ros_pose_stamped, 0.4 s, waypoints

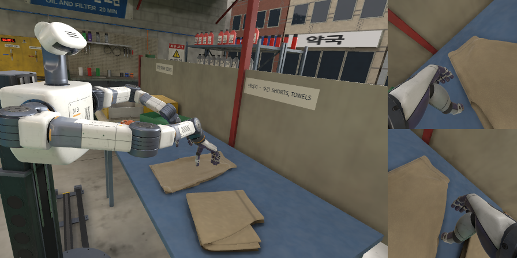R 629 183 99, 0 -1 -100, 87 49 0, 72, tips 15 3 124, 21 90 125, 4 90 126, -12 91 122, -28 92 108. L 512 397 101, 0 0 -100, -88 -48 0, 72, tips 15 -3 124, 21 -91 126, 4 -90 125, -13 -91 122, -27 -92 108. Base. Camera 550 -807 580, 1 95 -30, 100 2 8
right_pose: {position: {x: 0.6295, y: 0.1828, z: 0.0992}, orientation: {x: 0.506, y: 0.862, z: -0.003, w: 0.000}}
right_gripper: {position: 0.0718}
right_thumb: {thumb_x: 0.0149, thumb_y: 0.0033, thumb_z: 0.1242}
right_index: {index_x: 0.0205, index_y: 0.0903, index_z: 0.1255}
right_middle: {middle_x: 0.0037, middle_y: 0.0899, middle_z: 0.1255}
right_ring: {ring_x: -0.0125, ring_y: 0.0910, ring_z: 0.1217}
right_little: {little_x: -0.0277, little_y: 0.0923, little_z: 0.1080}
left_pose: {position: {x: 0.5120, y: 0.3973, z: 0.1011}, orientation: {x: -0.861, y: 0.509, z: 0.001, w: 0.002}}
left_gripper: {position: 0.0722}
left_thumb: {thumb_x: 0.0150, thumb_y: -0.0032, thumb_z: 0.1244}
left_index: {index_x: 0.0208, index_y: -0.0907, index_z: 0.1256}
left_middle: {middle_x: 0.0038, middle_y: -0.0901, middle_z: 0.1252}
left_ring: {ring_x: -0.0126, ring_y: -0.0909, ring_z: 0.1216}
left_little: {little_x: -0.0275, little_y: -0.0917, little_z: 0.1083}
base: {forward: 0.0000, left: 0.0000, turn_left: 0.000}

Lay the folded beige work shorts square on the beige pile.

right_pose: {position: {x: 0.6233, y: 0.1801, z: 0.0509}, orientation: {x: 0.506, y: 0.862, z: -0.003, w: 0.001}}
right_gripper: {position: 0.0722}
right_thumb: {thumb_x: 0.0150, thumb_y: 0.0034, thumb_z: 0.1242}
right_index: {index_x: 0.0206, index_y: 0.0902, index_z: 0.1255}
right_middle: {middle_x: 0.0037, middle_y: 0.0901, middle_z: 0.1255}
right_ring: {ring_x: -0.0124, ring_y: 0.0910, ring_z: 0.1217}
right_little: {little_x: -0.0276, little_y: 0.0922, little_z: 0.1080}
left_pose: {position: {x: 0.5154, y: 0.3727, z: 0.0523}, orientation: {x: -0.863, y: 0.505, z: -0.003, w: 0.001}}
left_gripper: {position: 0.0724}
left_thumb: {thumb_x: 0.0146, thumb_y: -0.0033, thumb_z: 0.1244}
left_index: {index_x: 0.0209, index_y: -0.0905, index_z: 0.1257}
left_middle: {middle_x: 0.0043, middle_y: -0.0903, middle_z: 0.1257}
left_ring: {ring_x: -0.0125, ring_y: -0.0911, ring_z: 0.1216}
left_little: {little_x: -0.0274, little_y: -0.0921, little_z: 0.1082}
base: {forward: -0.0001, left: 0.0001, turn_left: 0.000}
